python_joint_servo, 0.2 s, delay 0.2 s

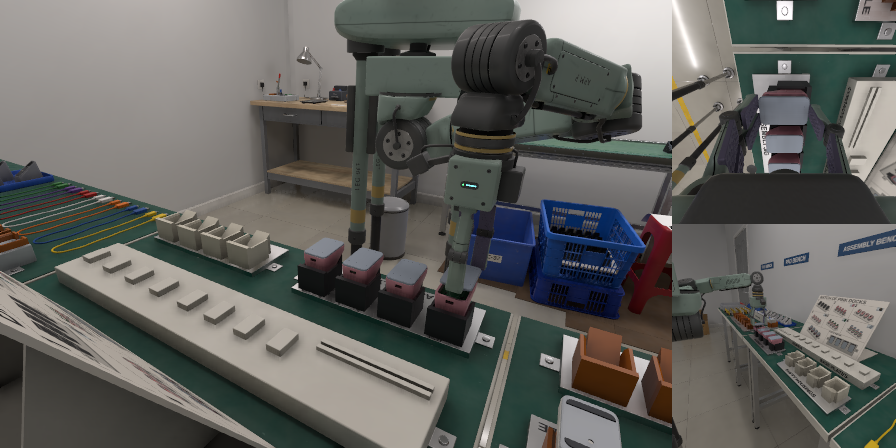R joints -79 103 73 114 71 99 64, 620 141 72, 0 0 -100, 98 -22 0, 63. Torso joints 617. Base. Camera 1068 118 309, -87 -29 -39, -32 95 1
arm.servo_j([-1.386, 1.804, 1.278, 1.996, 1.232, 1.732, 1.121])
arm.gripper.move(0.063)
torso.move(0.617)
base.move(0.000, 0.000, 0.000)

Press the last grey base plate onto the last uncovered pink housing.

arm.servo_j([-1.382, 1.787, 1.304, 2.017, 1.256, 1.711, 1.107])
arm.gripper.move(0.053)
